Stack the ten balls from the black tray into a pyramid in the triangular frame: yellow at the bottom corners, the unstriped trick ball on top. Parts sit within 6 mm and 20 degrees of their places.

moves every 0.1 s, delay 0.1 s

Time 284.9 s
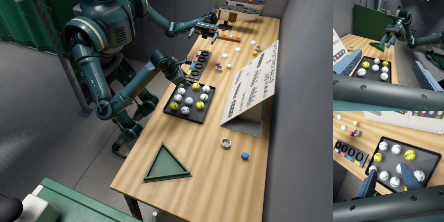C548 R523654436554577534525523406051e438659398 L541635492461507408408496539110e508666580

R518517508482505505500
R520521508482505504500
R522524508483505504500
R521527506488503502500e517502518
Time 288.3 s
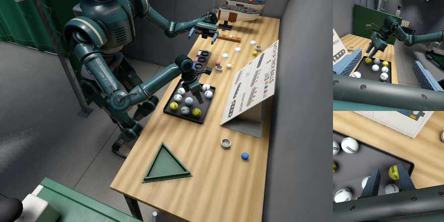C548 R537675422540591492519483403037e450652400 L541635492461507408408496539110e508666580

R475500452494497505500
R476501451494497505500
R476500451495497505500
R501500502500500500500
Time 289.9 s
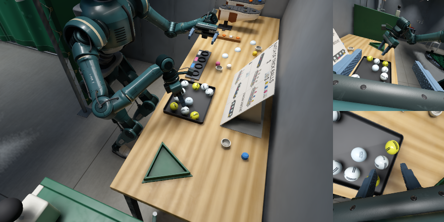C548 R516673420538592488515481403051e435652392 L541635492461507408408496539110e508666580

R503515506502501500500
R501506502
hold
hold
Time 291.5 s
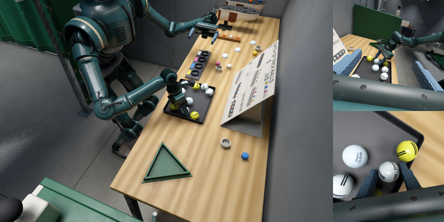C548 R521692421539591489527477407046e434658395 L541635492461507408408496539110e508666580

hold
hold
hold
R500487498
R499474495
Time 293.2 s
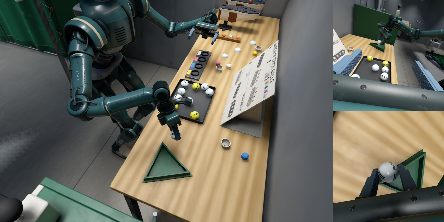C548 R506675371526594478533470411041e419640382 L541635492461507408408496539110e508666580

R489507461497500502500
R492510471498500501500
R495507484
R498502495
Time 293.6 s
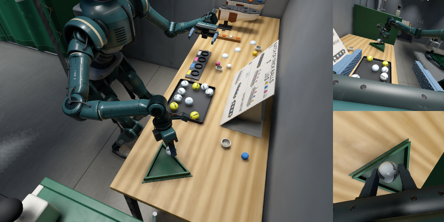C548 R501679356523594475534468411041e416638381 L541635492461507408408496539110e508666580

hold
hold
R500511496
R499522493
R499525495
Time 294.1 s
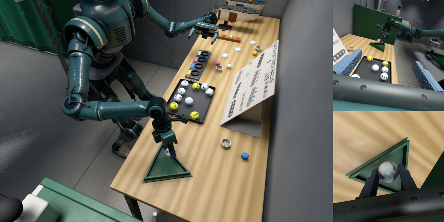C548 R501680355523594475534468411041e415639381 L541635492461507408408496539110e508666580

R500520498
R500516500
R500511500
R499506500
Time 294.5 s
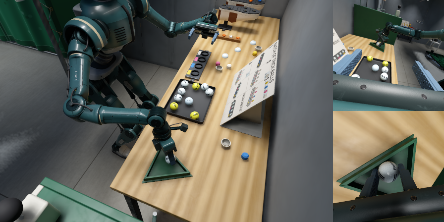C548 R501690353523594475534468411041e415641382 L541635492461507408408496539110e508666580

R500502501
hold
hold
R500500500500500500514
R500500500500500500510
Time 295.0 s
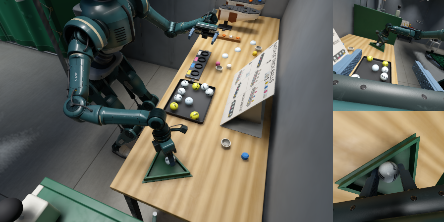C548 R501691353523594475534468411041e415642382 L541635492461507408408496539110e508666580

hold
hold
R499493502
R496481506
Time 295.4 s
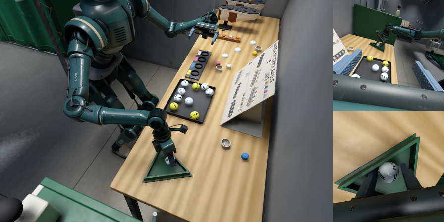C548 R501691353523594475534468411051e415642382 L541635492461507408408496539110e508666580

R493472514501502499500e492494497
R493469526503505498500
R494474536505509497500
R497481541507512496500
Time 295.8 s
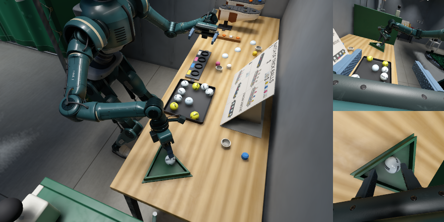C548 R499681360524594476530469410051e412639381 L541635492461507408408496539110e508666580

R498489544508514495500
R500493546508515495500
R501496547509515495500
R502498546509514495500
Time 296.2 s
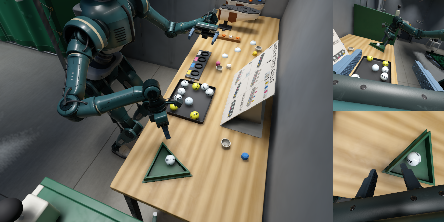C548 R498675379526594481509478403051e411640381 L541635492461507408408496539110e508666580

R501500546508514495500
R502501546508514495500
R502500545508514495500
R502500546508515496500
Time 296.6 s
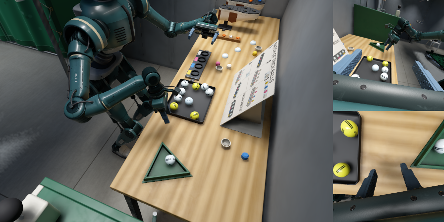C548 R499674399531594486487490401051e415645383 L541635492461507408408496539110e508666580

R503502546508514496500
R503503546508513495500
R504505543506511496500
R505509535503506498500e519511512
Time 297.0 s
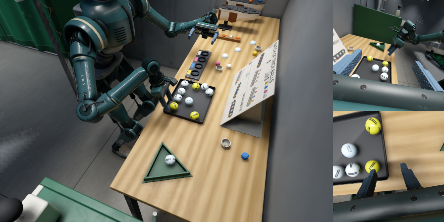C548 R501675420535593490466503406051e423653389 L541635492461507408408496539110e508666580

R505508524502502499500e513502505
R502504510e505499501
R500501502500500500500e501499500
hold
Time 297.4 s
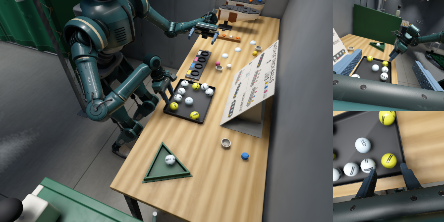C548 R503678430537593491460507409051e428656392 L541635492461507408408496539110e508666580

hold
R504510498
R507519497
R508523498
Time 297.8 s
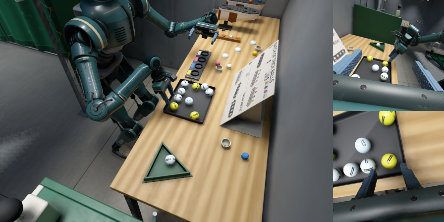C548 R503679430537593491460507408051e428656392 L541635492461507408408496539110e508666580

R509523498
R508519498
R505514499
R502507500
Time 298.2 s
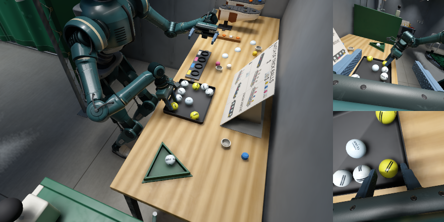C548 R507689429536593491460507408051e427659393 L541635492461507408408496539110e508666580

hold
hold
R500499500500500500486
hold
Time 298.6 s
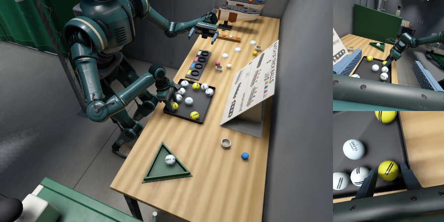C548 R508691429537593491460507408051e427659394 L541635492461507408408496539110e508666580

hold
hold
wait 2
R500487498
R501474494500501500500
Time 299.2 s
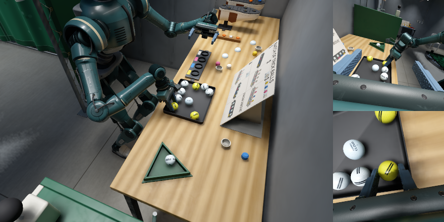C548 R508691429537593491460507408041e427659394 L541635492461507408408496539110e508666580

R501469481501504499500
R500471467502507498500
R500480456503511498500
R501487450504515497500
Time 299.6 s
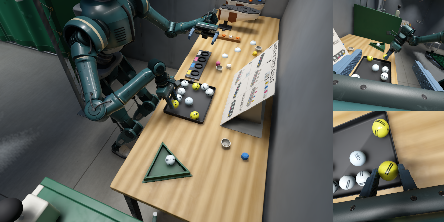C548 R508679421538592490455509411041e426654390 L541635492461507408408496539110e508666580

R501494449504517496500
R501498449504517496500
R501500448504516496500
R501500448504516496500
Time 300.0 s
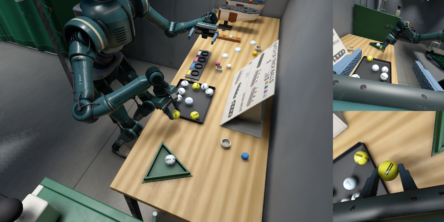C548 R507675399540591487436517425041e418650386 L541635492461507408408496539110e508666580

R500500448504517497500
R501500448504517497500
R501500449504516496500
R501500449504516496500
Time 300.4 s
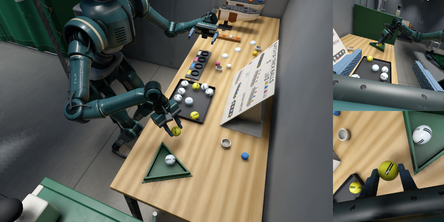C548 R507675376541590483421525444041e413647384 L541635492461507408408496539110e508666580

R500502449504516496500
R501504451503514497500
R501507459501509498500
R501510469500504499500
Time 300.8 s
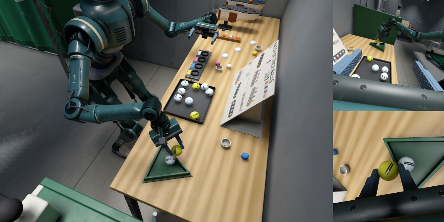C548 R507676353541589479412533466041e414646383 L541635492461507408408496539110e508666580

R501507483
R500502495500500500500
hold
hold
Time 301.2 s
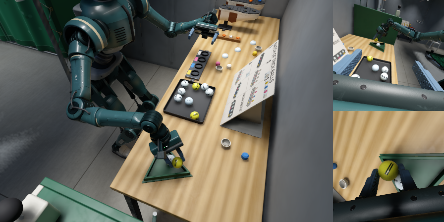C548 R507679345541588478411534469041e416646383 L541635492461507408408496539110e508666580

R501511501
R501521501
R500522500
R500517500
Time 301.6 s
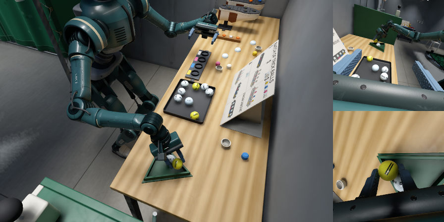C548 R507683345541589478411534469041e415647384 L541635492461507408408496539110e508666580

R500514501
R500511501
R500505500
hold
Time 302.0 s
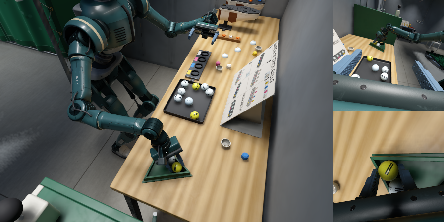C548 R507690345541588478411534469041e415649385 L541635492461507408408496539110e508666580

hold
R501500500500500500514
R501500500500500500510
R500500500
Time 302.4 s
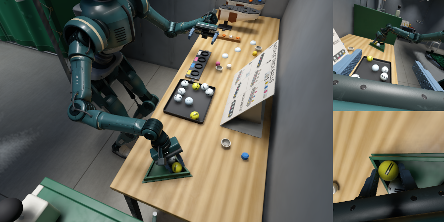C548 R507690345541588478411534469047e415649385 L541635492461507408408496539110e508666580

hold
R496493502
R490480506
R487472516499497500500
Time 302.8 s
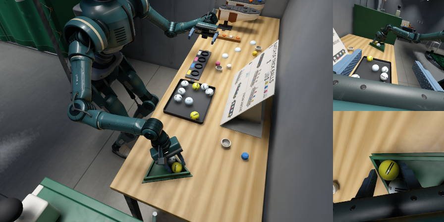C548 R507689345541588478411534469051e414649385 L541635492461507408408496539110e508666580

R488472531497492501500
R491478539496487502500
R495486538495483503500
R499493536495482503500
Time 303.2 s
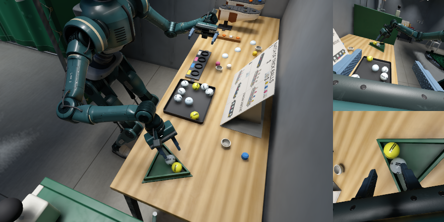C548 R502678357543588479415531458051e406644383 L541635492461507408408496539110e508666580

R500497536494482503500
R500498535494482503500
R501498535494482503500
R502499536495482503500
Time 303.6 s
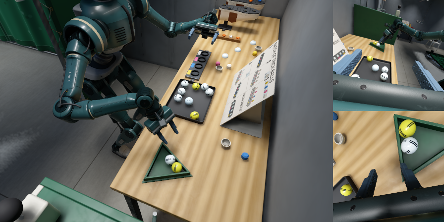C548 R502675373543588482428522434051e405643382 L541635492461507408408496539110e508666580

R502500536495481503500
R502500535494482503500
R502500536494482502500
R503500535495482502500
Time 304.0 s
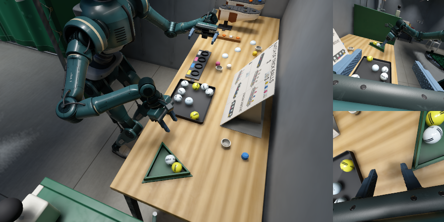C548 R503675388543589486449512415051e408645383 L541635492461507408408496539110e508666580

R502499535494482503500
R502499536494482503500
R502500536494482503500
R502500535494482503500
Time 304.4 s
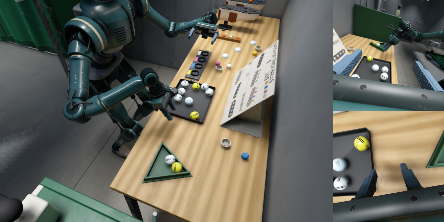C548 R504675404543590490474502404051e414647384 L541635492461507408408496539110e508666580

R502500535495482503500
R502500536495482502500
R502500536494482502500
R503501537494482503500
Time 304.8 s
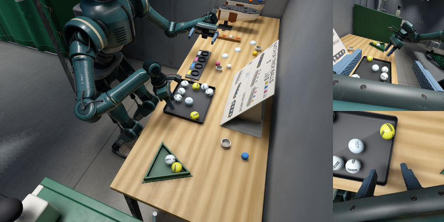C548 R506675420541591494501493400051e422649386 L541635492461507408408496539110e508666580

R503503540494483503500
R504505540495486502500
R506509537498491501500
R505509526499496501500
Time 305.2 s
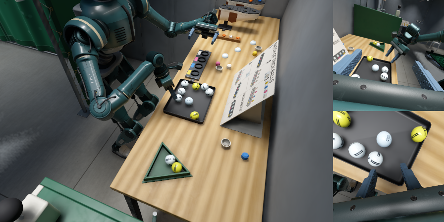C548 R507676437539592495526484405051e435652392 L541635492461507408408496539110e508666580

R503504512
hold
hold
hold
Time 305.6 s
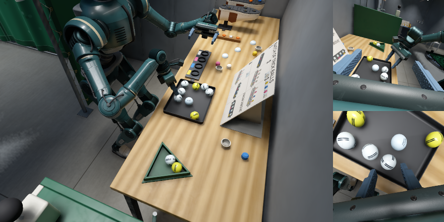C548 R509679444538592496529484406051e440654395 L541635492461507408408496539110e508666580

hold
R502510500
R505520500
R508525499
R509524499
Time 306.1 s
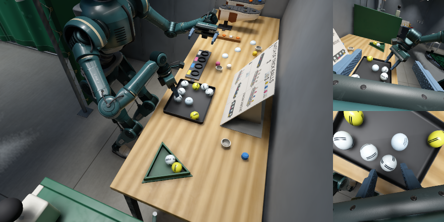C548 R510683444538592496529484406051e439656396 L541635492461507408408496539110e508666580

R507519500
R505513500
R503507500
hold
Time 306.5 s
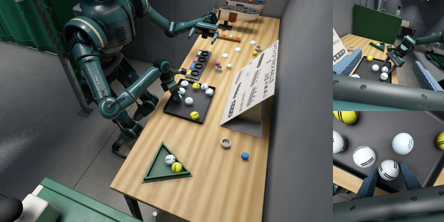C548 R513691443538592496529484406051e438658397 L541635492461507408408496539110e508666580

R500500500
R500500500500500499486
hold
hold
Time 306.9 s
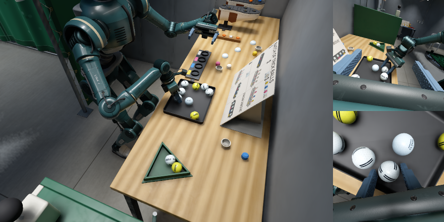C548 R514692443539592496529484406050e438659397 L541635492461507408408496539110e508666580

hold
hold
hold
R500485497
R499471493
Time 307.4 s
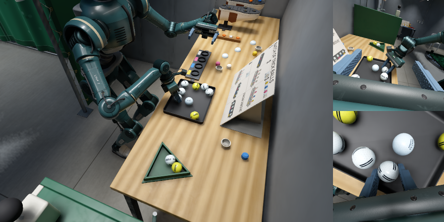C548 R513692443539592496529484406041e437659397 L541635492461507408408496539110e508666580

R497467479499499501500
R495472463498498502500
R493480453496496503500
R492489449495496504500e478484482
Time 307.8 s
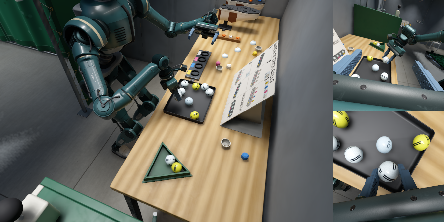C548 R512678432538593495532482407041e436652392 L541635492461507408408496539110e508666580

R492495447494496504500
R492498445494495504500
R492499446494495504500
R492500446494496504500
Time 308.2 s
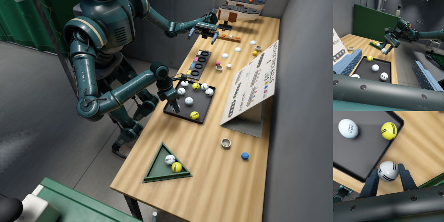C548 R508676408532594489540476411041e425644384 L541635492461507408408496539110e508666580

R493500447494496503500
R492500446494495503500
R492500445493495504500
R492500446493496504500
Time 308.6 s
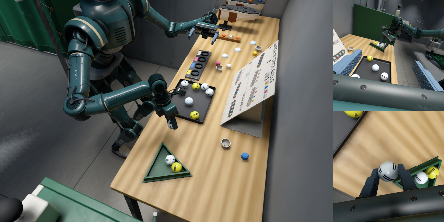C548 R503676384528595483547471417041e416638381 L541635492461507408408496539110e508666580

R492501447494496504500
R492501446494495504500
R492502446494495503500
R492504449495497502500
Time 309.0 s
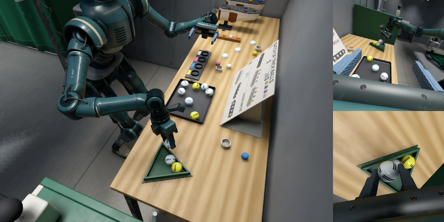C548 R499676361523594476555467423041e413635379 L541635492461507408408496539110e508666580

R493508457497498502500
R495510466498499501500
R498507482
R500502495
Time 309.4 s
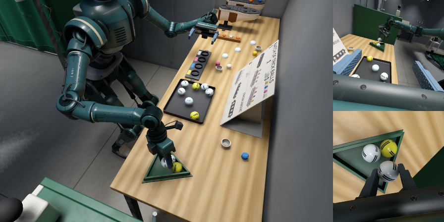C548 R496680343521594473558466426041e413634379 L541635492461507408408496539110e508666580

hold
hold
hold
hold
R500510500
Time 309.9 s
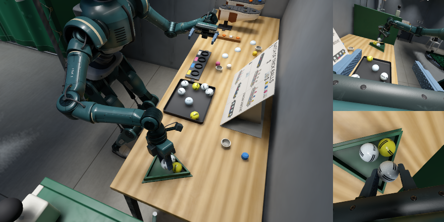C548 R496680343522594473558465426041e413634379 L541635492461507408408496539110e508666580

R499520500
R499523500
R500518500
R500514501
